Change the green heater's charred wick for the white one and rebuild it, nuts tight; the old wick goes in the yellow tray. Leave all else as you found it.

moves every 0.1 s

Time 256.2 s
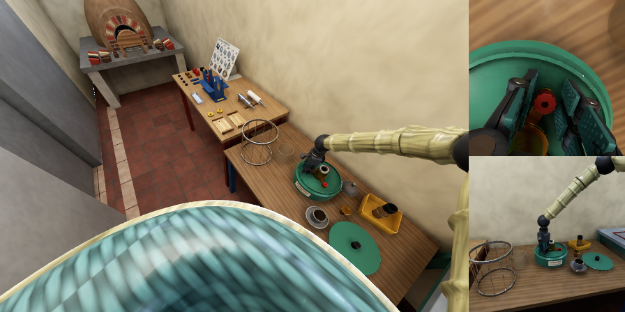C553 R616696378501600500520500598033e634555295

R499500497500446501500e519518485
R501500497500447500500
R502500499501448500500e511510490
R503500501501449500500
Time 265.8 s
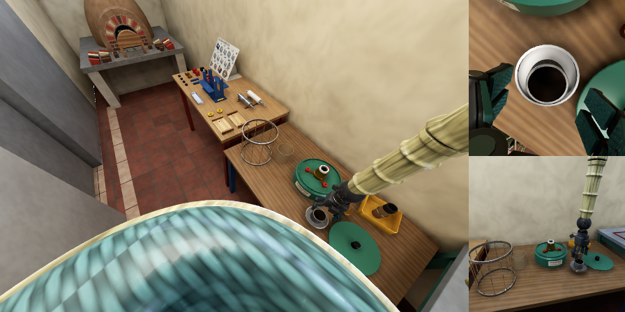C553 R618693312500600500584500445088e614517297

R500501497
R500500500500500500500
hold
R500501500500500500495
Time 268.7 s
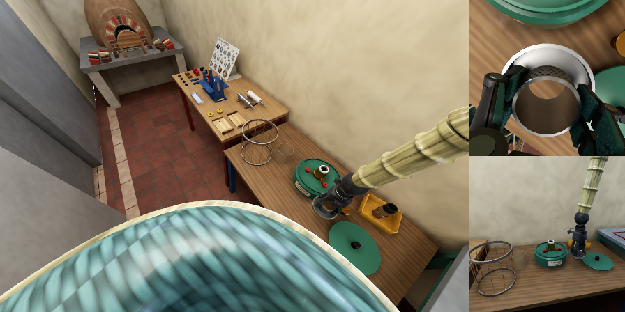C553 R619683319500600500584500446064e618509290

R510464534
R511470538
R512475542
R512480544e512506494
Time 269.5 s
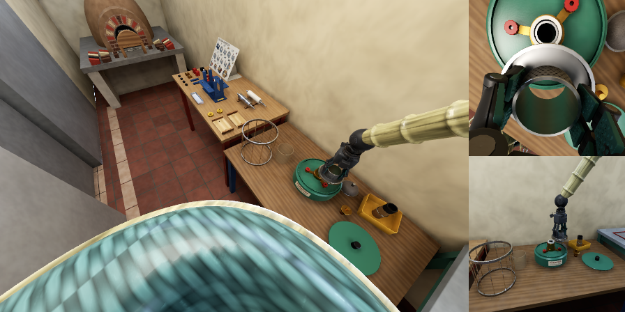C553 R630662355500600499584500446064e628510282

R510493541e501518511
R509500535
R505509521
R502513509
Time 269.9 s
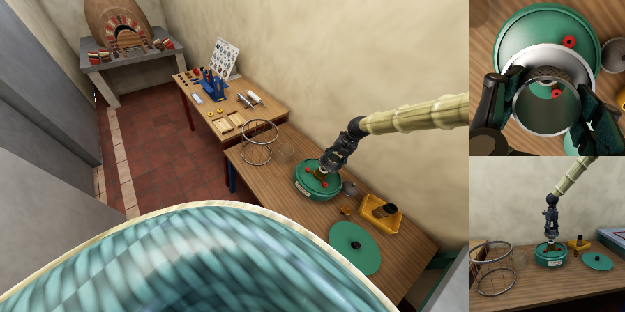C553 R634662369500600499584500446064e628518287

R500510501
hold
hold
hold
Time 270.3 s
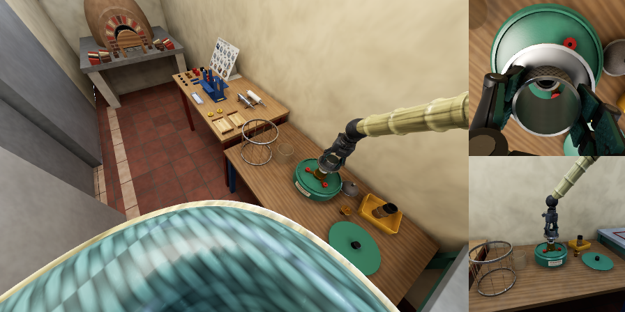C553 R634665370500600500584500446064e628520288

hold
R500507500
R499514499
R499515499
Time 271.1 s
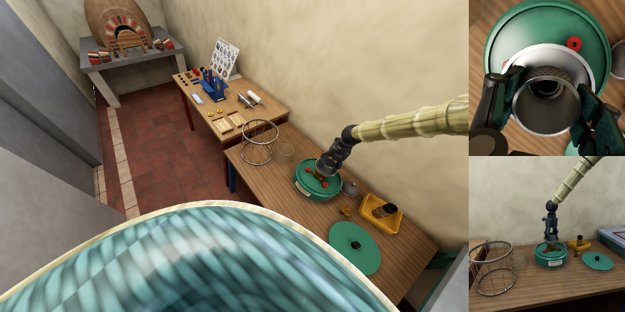C553 R634673370500600500584500446064e628525291

R500500500
hold
hold
R500507500
R500515500
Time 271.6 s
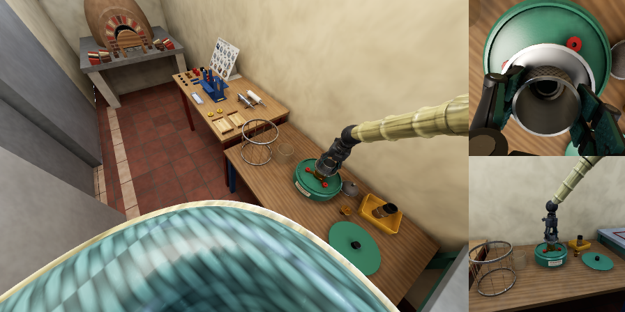C553 R634674370500600500584500446064e628526291

R500518500e503515504
R500517500
R499514499
R499509500
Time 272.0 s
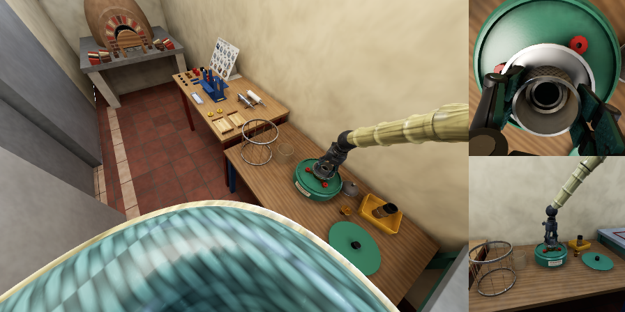C553 R634682370500600500584500446064e629532293

R499504501
hold
hold
R500500500500500500518
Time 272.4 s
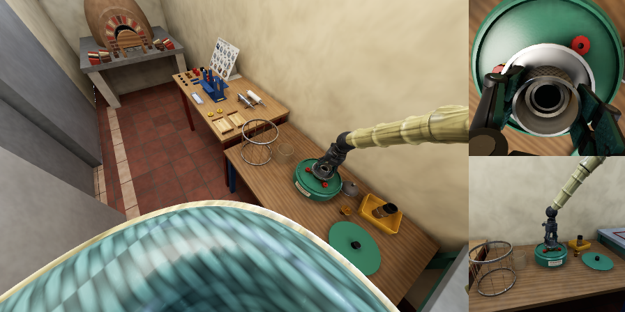C553 R634683370500600500584500446064e629533294

hold
hold
hold
R500498500
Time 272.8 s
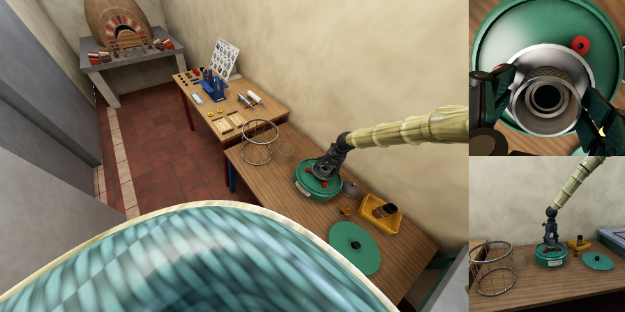C553 R634683370500600500584500446083e629534294

R500489500
R500479500
R500471499
R500466497500500500496
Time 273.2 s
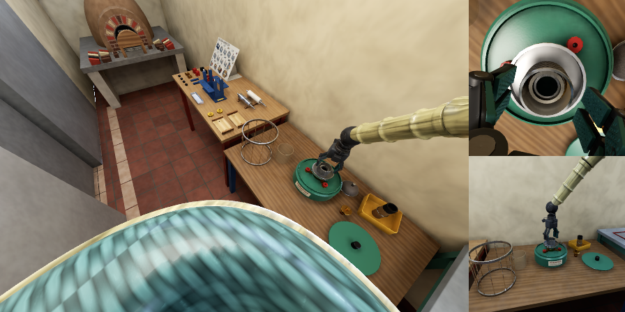C553 R634673370500600500584500446082e628527291

R504461492e504470482
R509462484500500500492e509470476
R516481471
R522505461499500500493
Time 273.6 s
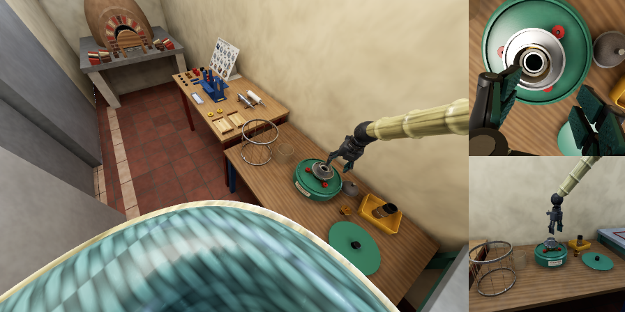C553 R639662360500600501584500446068e632515283

R523522460
R522528461500500500493
R521529460e520511485
R521528461500500500494
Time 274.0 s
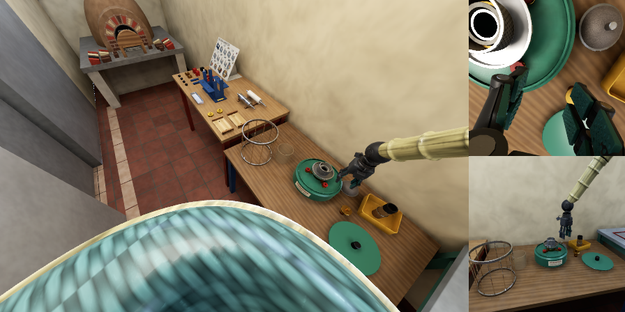C553 R649674343500600501584500446053e639517275

R521529461
R521530462499500500494
R519527465
R517524468
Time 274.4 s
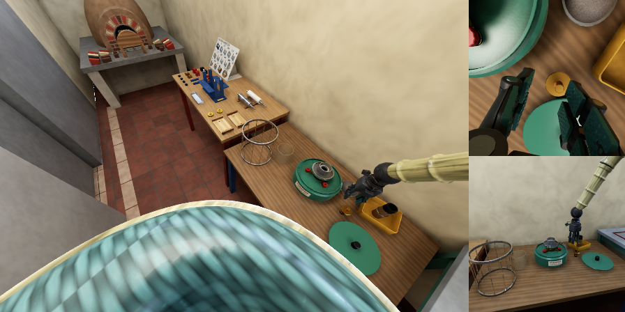C553 R658687326500600500584500446043e646523270

R514518474500500500497
R509512483
R504506492
R500501498
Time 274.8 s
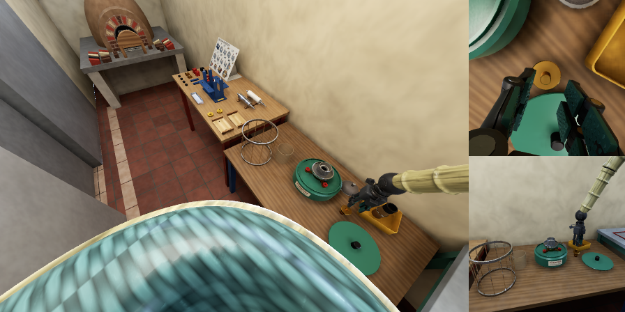C553 R661692320500600500584500446040e650527267

hold
hold
R499507501500500500496
R499515501500500500494e501513506
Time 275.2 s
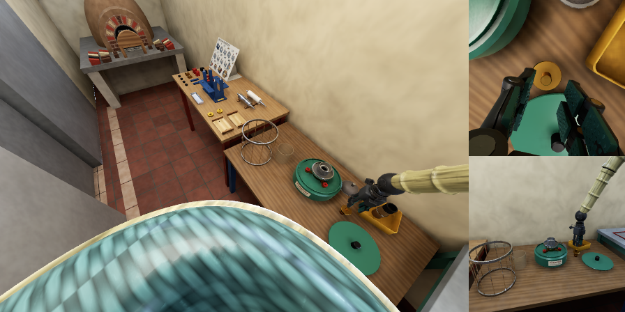C553 R661694320500600500584500446037e650528268

R499523501e502520508
R500525502e501521509
R499525500e501522509
R499522500e500519508
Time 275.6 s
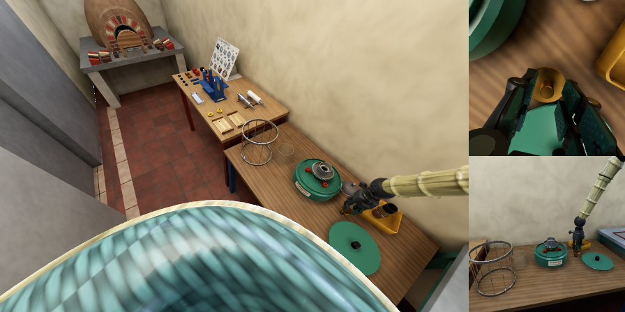C553 R661704320500600500584500446034e651537271

R500517500e500515506
R499512500e500510504
R500505500e500504502
Re499500501
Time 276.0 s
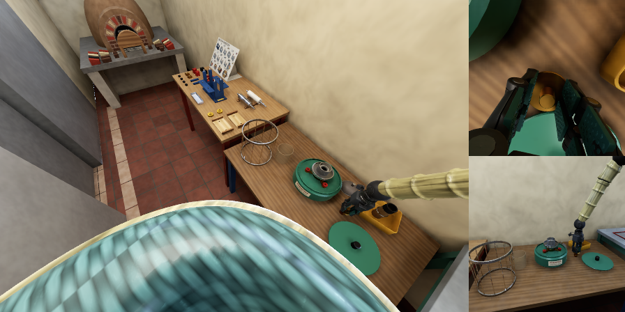C553 R661709320500600500584500446034e651541273

hold
R499501500500500500490
R500501500500500500473
hold
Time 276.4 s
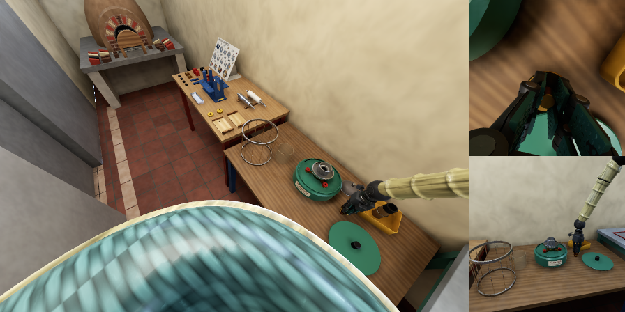C553 R661708320500600500584500446014e651541274

hold
hold
hold
R500491500
R500480500
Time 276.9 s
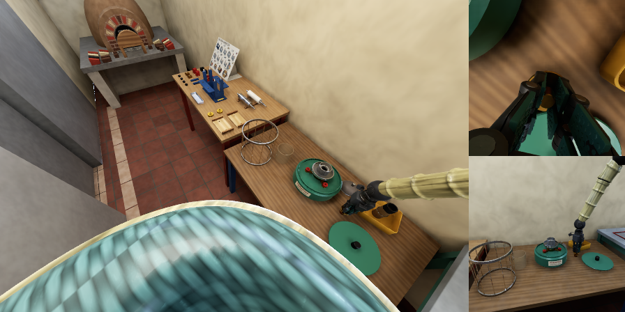C553 R661707320500600500584500446014e650540273

R500466501e499473490
R498457502e499467486
R497452506e497464485
R495452509e495465486
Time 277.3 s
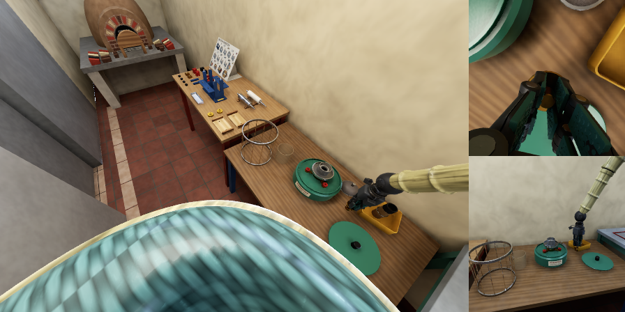C553 R660690322500600500584500446014e649526268

R492453515e492468490
R489456521e489472495
R485461527e487478501
R482465532e486483506
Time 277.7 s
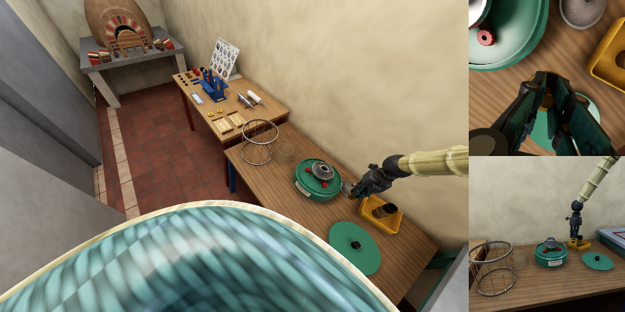C553 R655671331500600500584500446014e644513266

R480471535e486489510
R479476538e485493514
R478480541e484497518
R477482542e483500520
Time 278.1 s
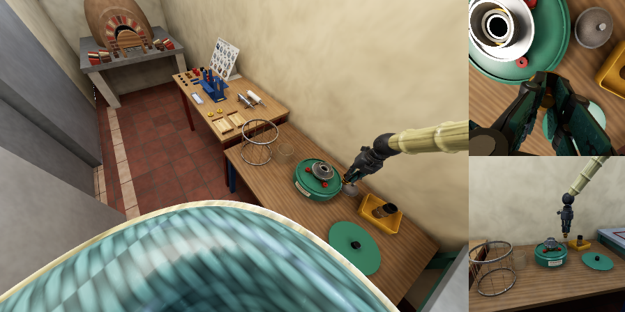C553 R646660347500600500584500446014e637510272

R477483541e483501520
R477484540e483502520
R479491538e484507521
R482500532e487511520
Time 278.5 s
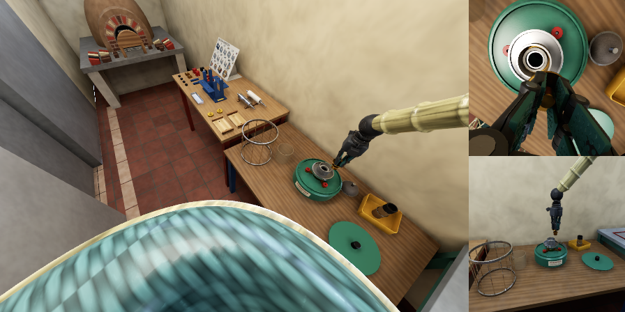C553 R637654364500600500584500446014e630511281

R489508520e493512515
R496513508e498511509
R499510500e501507504
Re500502501
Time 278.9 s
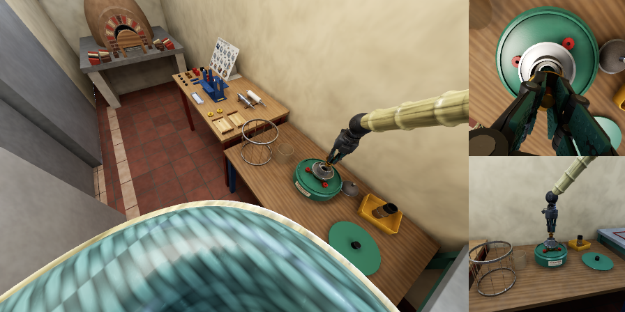C553 R634658370500600500584500446014e628516286

hold
hold
hold
hold
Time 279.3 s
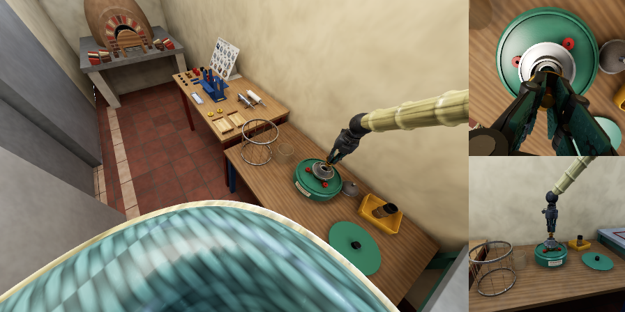C553 R634658370500600500584500446014e628515286

R500507500
R500514500
R500517501
R500516501
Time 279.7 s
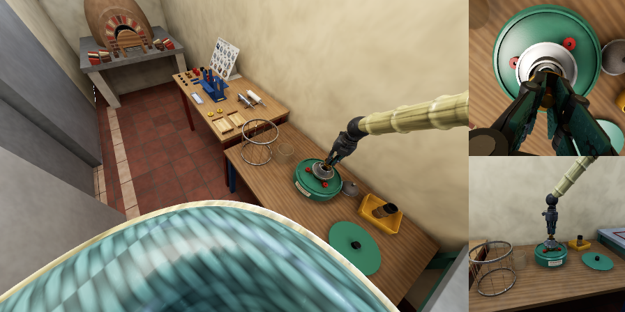C553 R634663370500600500584500446014e628519287

R500513500
R499510500
R499508500
R499507500e502506502
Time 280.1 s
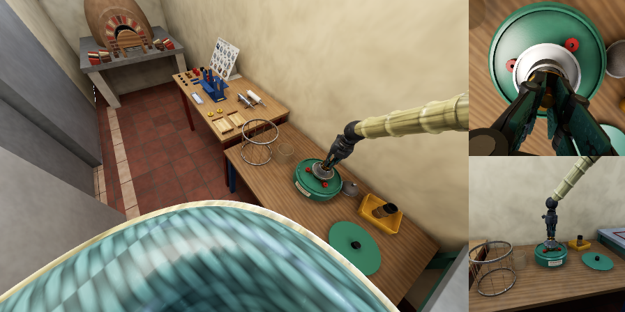C553 R634668370500600500584500446014e628522290

R500504499e503504500
hold
hold
hold
hold
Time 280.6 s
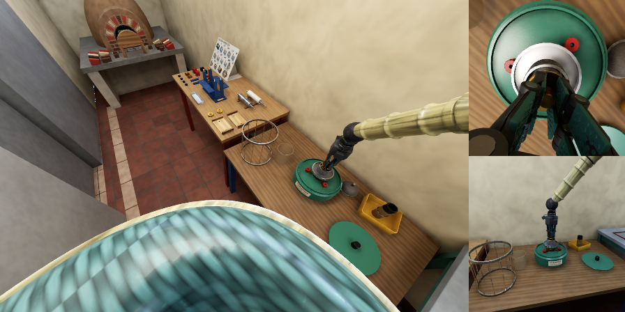C553 R634670370500600500584500446014e629523289

hold
R500503500
R500507500
R499508500
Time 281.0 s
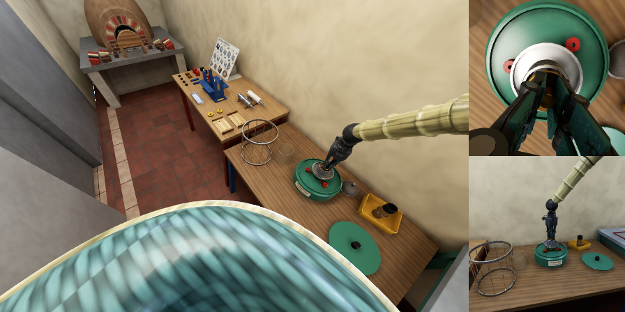C553 R634672370500600500584500446014e629525290

R499507500
R500504500
hold
hold
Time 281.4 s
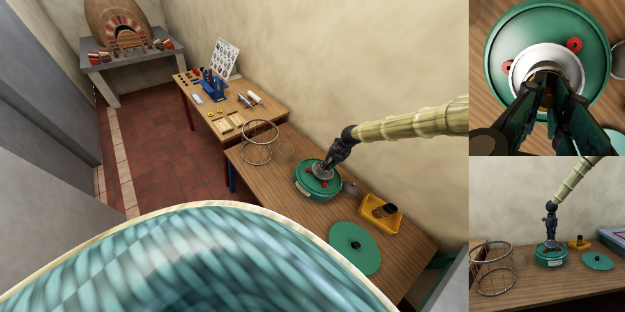C553 R634673370500600500584500446014e629526291

R500500500500500500520
hold
hold
R500500500
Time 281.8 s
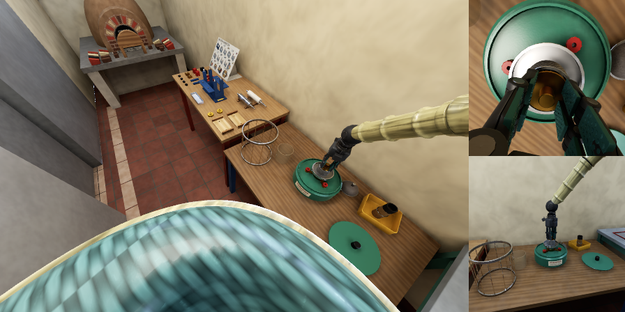C553 R634673370500600500584500446034e629526291

R500498500
R500490500
R500480501
R499470501
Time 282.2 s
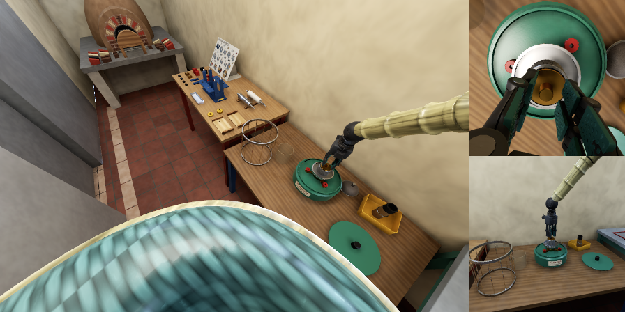C553 R634667370500600500584500446034e628523290

R496467504e497480492
R487478517e491492503
R477495530e484508518
R472513537e481522527
